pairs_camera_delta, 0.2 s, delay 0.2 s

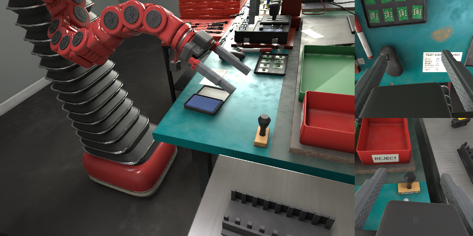R 140 -91 531, 78 62 -12, -55 58 -60, 80. L 259 -345 774, 13 77 63, -40 62 -68, 80. Camera 450, -13 -77 -62

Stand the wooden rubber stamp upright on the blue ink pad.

R: position x=+6 y=+39 z=+31 | L: position x=+7 y=+40 z=+31 rotation rx=+0.0 ry=+0.0 rz=+0.1
